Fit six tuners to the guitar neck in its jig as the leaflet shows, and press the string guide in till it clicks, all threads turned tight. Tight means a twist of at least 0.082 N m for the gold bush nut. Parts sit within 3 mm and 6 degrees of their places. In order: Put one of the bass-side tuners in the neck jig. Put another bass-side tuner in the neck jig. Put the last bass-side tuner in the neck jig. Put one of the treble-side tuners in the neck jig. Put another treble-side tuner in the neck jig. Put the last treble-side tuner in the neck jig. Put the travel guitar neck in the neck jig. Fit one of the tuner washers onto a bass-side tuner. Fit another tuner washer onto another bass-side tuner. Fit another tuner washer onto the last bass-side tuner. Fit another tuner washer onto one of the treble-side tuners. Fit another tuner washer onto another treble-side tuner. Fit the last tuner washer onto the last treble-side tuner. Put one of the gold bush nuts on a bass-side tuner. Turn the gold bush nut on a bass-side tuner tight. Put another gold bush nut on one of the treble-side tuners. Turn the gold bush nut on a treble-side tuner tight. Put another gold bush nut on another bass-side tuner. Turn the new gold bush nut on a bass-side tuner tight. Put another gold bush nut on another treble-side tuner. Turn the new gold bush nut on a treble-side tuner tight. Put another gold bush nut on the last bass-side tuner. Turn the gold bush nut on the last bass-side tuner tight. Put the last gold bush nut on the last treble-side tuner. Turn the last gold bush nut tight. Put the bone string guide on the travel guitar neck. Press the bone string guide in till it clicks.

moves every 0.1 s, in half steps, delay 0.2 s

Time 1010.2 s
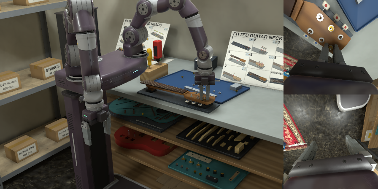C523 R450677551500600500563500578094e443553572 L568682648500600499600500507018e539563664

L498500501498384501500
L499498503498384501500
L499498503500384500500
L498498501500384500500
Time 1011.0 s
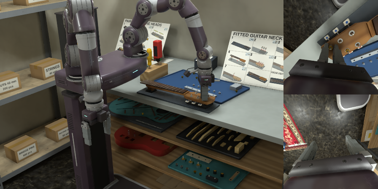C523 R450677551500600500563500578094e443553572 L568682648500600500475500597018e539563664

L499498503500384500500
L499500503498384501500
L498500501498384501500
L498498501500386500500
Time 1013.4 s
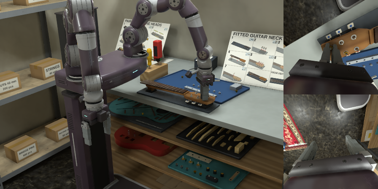C523 R450677551500600500563500578094e443553572 L568682648500600499500501600011e539563664

L498500501500616500500
L499500503500616500500
L499500503502616499500
L499500503502616499500
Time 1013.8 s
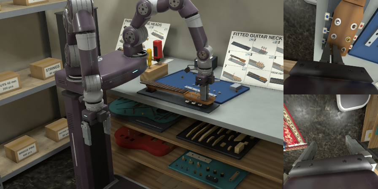C523 R450677551500600500563500578094e443553572 L568682648499600499577501564011e539564664

L499500503502616499500
L499500503499616498500
L499500503499616498500
L499500503502616499500
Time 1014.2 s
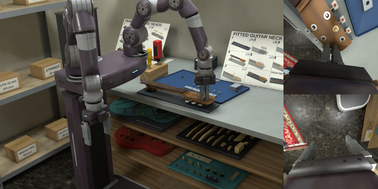C523 R450677551500600500563500578094e443553572 L568682648500600499598500482011e539564664

L499500503502618499500
L499500503501616497500
L499500503499614498500
L499500503500616500500
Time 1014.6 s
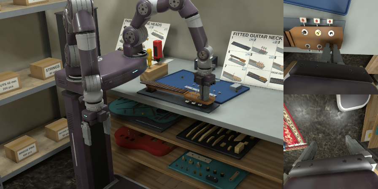C523 R450677551500600500563500578094e443553572 L568682648500600500550500413011e539564664

L499500503502614499500
L499498503502582499500
L498498501500534500500
hold
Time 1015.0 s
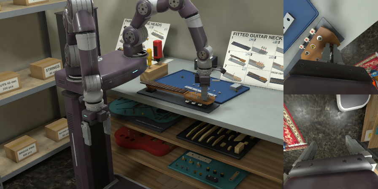C523 R450677551500600500563500578094e443553572 L568682648500600500475500403011e539564664

hold
L499498503500500500510
L499498503500500500507
hold
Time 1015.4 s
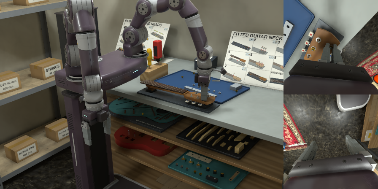C523 R450677551500600500563500578094e443553572 L568682648500600500472500404019e539564664

L498498501500466500500
L498498501500418500500
L500498500500392500500
L500498500498386501500
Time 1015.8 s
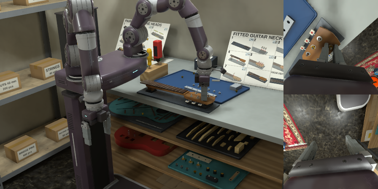C523 R450677551500600500563500578094e443553572 L568682648500600500501500400018e539564664

L498500501498384501500
L499500503500384500500
L499498503500384500500
L498498501500384500500
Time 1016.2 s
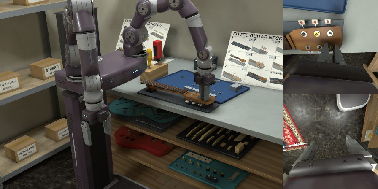C523 R450677551500600500563500578094e443553572 L568682648500600500577500436018e539564664

L498498501500384500500
L498498501498384501500
L498498501498384501500
L499500503498384501500
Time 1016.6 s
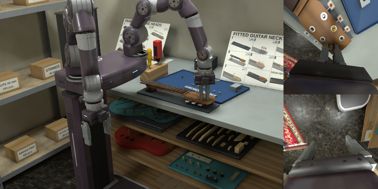C523 R450677551500600500563500578094e443553572 L568682648500600500598500517018e539563664

L499500503500384500500
L498498501501384502500
L498498501498384501500
L498498501498382501500
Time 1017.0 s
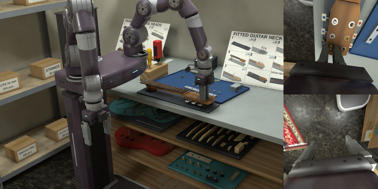C523 R450677551500600500563500578094e443553572 L568682648500600500550500587018e539564664

L498498501498384501500
L498498501500384500500
L499500503500384500500
L499500503498384501500
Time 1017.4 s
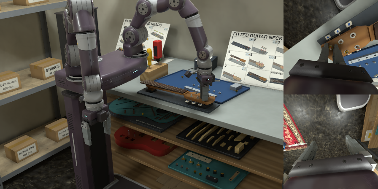C523 R450677551500600500563500578094e443553572 L568682648500600500465500594018e539563664

L500498500498384501500
L498498501500384500500
L498498501500384500500
L498498501500386500500
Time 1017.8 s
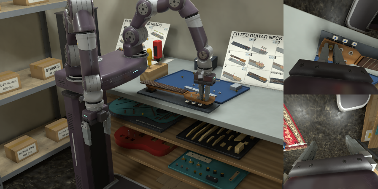C523 R450677551500600500563500578094e443553572 L568682648499600500406499534018e539564664

L501498502499418498500
L499498503499466498500
L498498501
L498498501500500500500
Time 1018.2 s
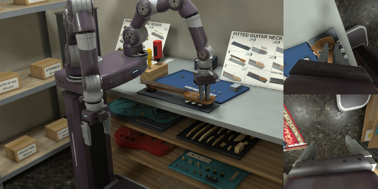C523 R450677551500600500563500578094e443553572 L568682648500600500403500476018e539563664

hold
L498500501500500500489
hold
hold
hold
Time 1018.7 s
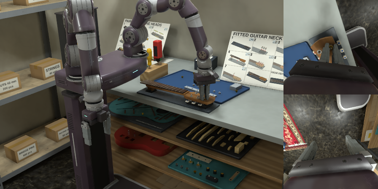C523 R450677551500600500563500578094e443553572 L568682648500600500403500476011e539563664

L498500501500502500500
L498500501500534500500
L498500501500576500500
L499500503500600500500
L499500503500608500500
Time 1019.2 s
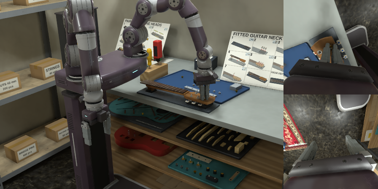C523 R450677551500600500563500578094e443553572 L568682648500600500400500494011e539563664

L498500501500608500500
L498500501500608500500
L498500501502608499500
L498500501502608499500
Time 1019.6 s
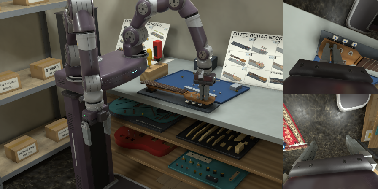C523 R450677551500600500563500578094e443553572 L568682648500600499426500568011e539563664

L498500501500608500500
L499500503500608500500
L499500503500608500500
L498500501502610499500
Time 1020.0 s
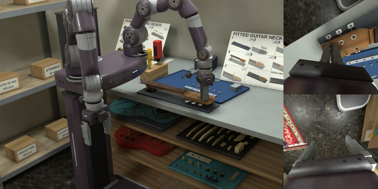C523 R450677551500600500563500578094e443553572 L568682648500600499499501600011e539564664

L498500501502608499500
L499500503500608500500
L499500503500610500500
L499500503501610497500
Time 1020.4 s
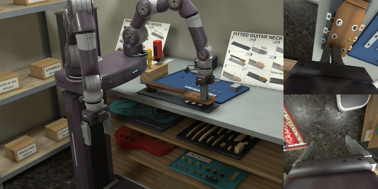C523 R450677551500600500563500578094e443553572 L568682648500600500572501569011e539564664

L499500503501608497500
L499500503502608499500
L499500503502608499500
L499500503500608500500
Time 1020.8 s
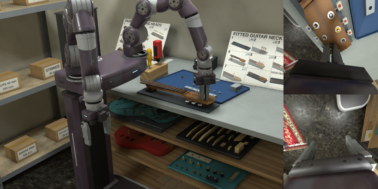C523 R450677551500600500563500578094e443553572 L568682648500600499600500495011e539564664

L499500503500610500500
L499500503502610499500
L499500503501608497504
L498500501499606498500
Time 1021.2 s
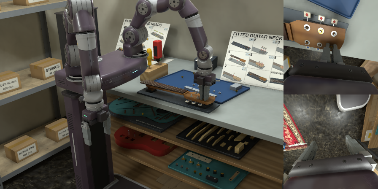C523 R450677551500600500563500578094e443553572 L568682648499600500564500424012e539564664

L498498501500576500490
L499498503500534500500
hold
hold
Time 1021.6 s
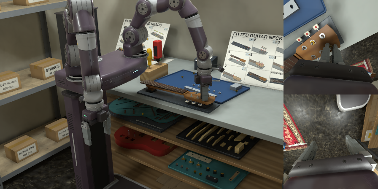C523 R450677551500600500563500578094e443553572 L568683648500600500506500400013e539564664

hold
hold
L499498503500498500510
L499498503500498500508
hold
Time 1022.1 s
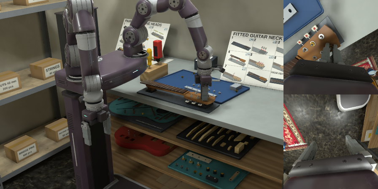C523 R450677551500600500563500578094e443553572 L568683648500600500505500400019e539564664

hold
L498494501
L498478501
L498464501
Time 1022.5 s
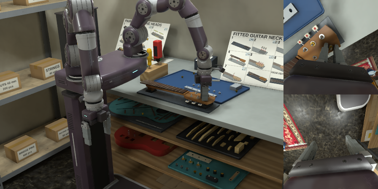C523 R450677551500600500563500578094e443553572 L568682648500600500505500400020e538563665

L498464501
L498474501
L500486500
hold
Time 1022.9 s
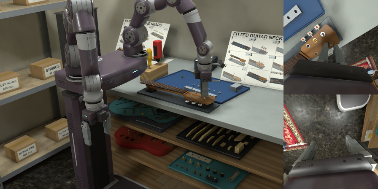C523 R450677551500600500563500578094e443553572 L568675648500600499505499400020e535559666

L499498503
hold
L499498510500496500500
L500500535500478500500
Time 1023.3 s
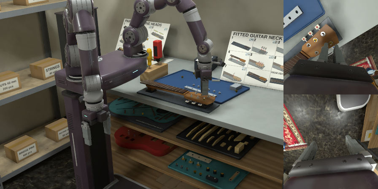C523 R450677551500600500563500578094e443553572 L568675648500600500505500400020e535558666

L500500563500456500500
L503498591500436500500
L503498610500424500500
L503498619500418500500
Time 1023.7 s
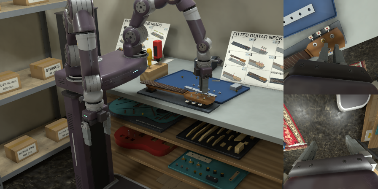C523 R450677551500600500563500578094e443553572 L568675660500600499534499406020e536557673

L503500622503416501500
L503500622503416501500
L503498622503416501500
L503498622503416501500
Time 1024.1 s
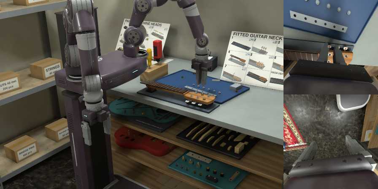C523 R450677551500600500563500578094e443553572 L570675685500600499582500443020e538556689

L503498622503414501500
L503498622502414499500
L501498623502416499500
L501500623503416501500
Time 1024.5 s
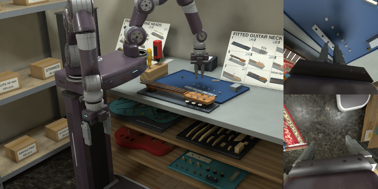C523 R450677551500600500563500578094e443553572 L571675711500600498600500504020e537556704

L502502620503416501500
L503512615503420501500
L502524606503428501500
L501532588503440501500
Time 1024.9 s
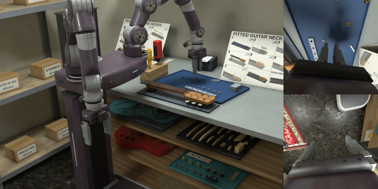C523 R450677551500600500563500578094e443553572 L572676736500600498580501561020e537561719

L500534567504452500500
L500528547504468500500
L500520531502480499500
L501508513502490499500
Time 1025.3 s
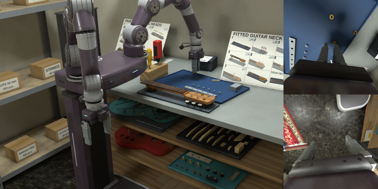C523 R450677551500600500563500578094e443553572 L572683751499600500553501585020e539569728

hold
hold
L497498499
hold
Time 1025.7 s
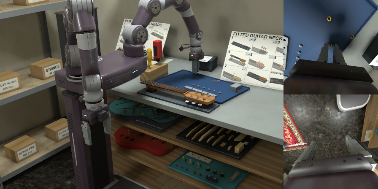C523 R450677551500600500563500578094e443553572 L572685753500600500549500587020e539570729

hold
L497498499
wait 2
L502512496500508500500
L509524495499516498500
L507528496499514498500
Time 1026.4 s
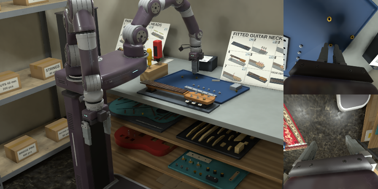C523 R450677551500600500563500578094e443553572 L572685753500600500550500587020e540571729

L503524498500508500500
L502520499500504500500
L499516498
hold
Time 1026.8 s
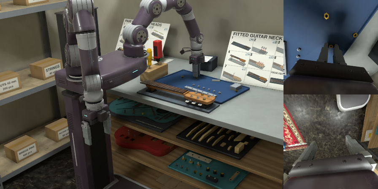C523 R450677551500600500563500578094e443553572 L574691752500600500557500582020e542576730

hold
hold
L498498501500500500487
hold
